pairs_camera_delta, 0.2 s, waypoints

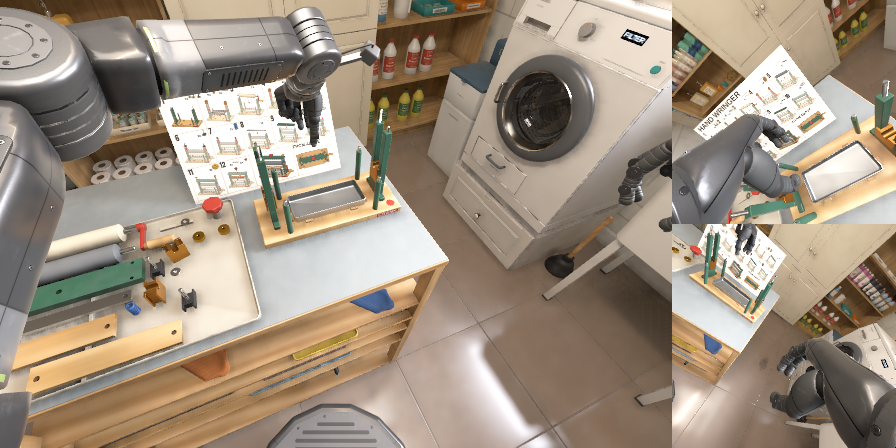R 394 -21 377, 0 64 77, -34 -73 60, 32, tips 15 23 124, 23 70 125, 6 71 126, -10 40 66, -22 39 60. L -57 -194 633, 0 66 76, 34 71 -62, 51, tips 15 -14 125, 24 -80 126, 6 -79 125, -10 -40 66, -21 -39 59. Base. Head 0 50. Camera 1440, 0 -64 -77

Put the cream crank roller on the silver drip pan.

R: position x=+0 y=+0 z=+0 rotation rx=+0.2 ry=+0.0 rz=+0.1 grip=+1 thumb thumb_x=+0 thumb_y=+0 thumb_z=+0 middle middle_x=+0 middle_y=+0 middle_z=+0 ring ring_x=+0 ring_y=+0 ring_z=-1 little little_x=+0 little_y=+0 little_z=+0 | L: position x=-60 y=-20 z=-9 rotation rx=+0.1 ry=+0.1 rz=+0.0 grip=-7 thumb thumb_x=+0 thumb_y=+0 thumb_z=+0 index index_x=+0 index_y=+2 index_z=+0 middle middle_x=+0 middle_y=+0 middle_z=+0 ring ring_x=+0 ring_y=+0 ring_z=-1 little little_x=+0 little_y=-1 little_z=+0 | base forward=+0 left=+0 turn_left=+0.0 | head pan=+0.2 tilt=-0.6
